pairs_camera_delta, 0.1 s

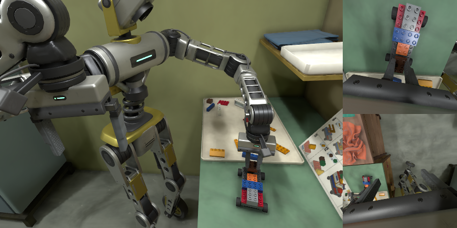R -146 56 348, 10 86 50, -99 8 7, 110. L 288 180 686, 10 86 51, -94 -8 33, 24. Base. Camera 609, -10 -86 -51

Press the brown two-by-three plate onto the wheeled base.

L: position x=+0 y=+2 z=+2 grip=-24
